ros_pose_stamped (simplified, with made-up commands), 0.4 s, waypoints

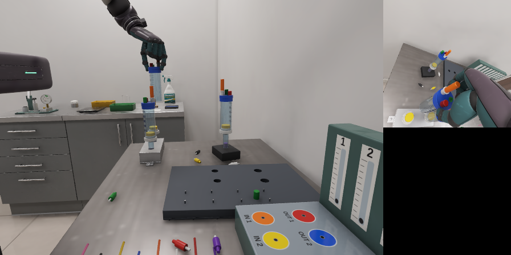R 315 436 318, 2 0 -100, 98 -19 2, 26, tips 15 19 124, 15 74 125, 6 45 63, -10 42 56, -22 42 51. Base. Camera 594 -337 290, -19 95 -23, 98 19 -3
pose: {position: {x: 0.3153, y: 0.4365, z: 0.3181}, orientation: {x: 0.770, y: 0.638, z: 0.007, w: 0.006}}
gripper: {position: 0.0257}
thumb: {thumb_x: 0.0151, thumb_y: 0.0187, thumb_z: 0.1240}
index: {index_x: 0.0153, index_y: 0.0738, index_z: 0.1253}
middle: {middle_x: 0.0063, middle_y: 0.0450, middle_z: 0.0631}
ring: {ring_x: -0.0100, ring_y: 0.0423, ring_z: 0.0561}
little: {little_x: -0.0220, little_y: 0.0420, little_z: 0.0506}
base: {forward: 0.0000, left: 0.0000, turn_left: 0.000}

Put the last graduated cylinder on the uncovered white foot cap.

pose: {position: {x: 0.3019, y: 0.4297, z: 0.2434}, orientation: {x: 0.788, y: 0.615, z: 0.005, w: 0.006}}
gripper: {position: 0.0104}
thumb: {thumb_x: 0.0163, thumb_y: 0.0344, thumb_z: 0.1211}
index: {index_x: 0.0171, index_y: 0.0581, index_z: 0.1218}
middle: {middle_x: 0.0063, middle_y: 0.0446, middle_z: 0.0631}
ring: {ring_x: -0.0105, ring_y: 0.0417, ring_z: 0.0568}
little: {little_x: -0.0216, little_y: 0.0420, little_z: 0.0505}
